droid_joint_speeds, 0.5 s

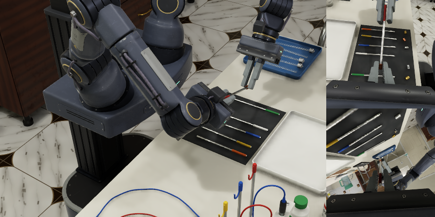R joints 6 31 -12 99 54 79 70, 459 -123 117, -1 94 -35, -92 13 37, 13. L joints 30 51 67 100 -38 51 -43, 459 -5 85, 0 -63 -77, -100 -1 0, 9. Torso joints 397. Camera 938 -1023 896, -47 62 -62, 82 57 -5

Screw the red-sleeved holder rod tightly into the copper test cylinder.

[0.23, -0.02, 0.31, 0.00, -0.13, -0.11, -1.99, 0.88, 0.00, 0.00, 0.00, 0.00, 0.00, 0.00, 0.00, 1.00, 0.000]
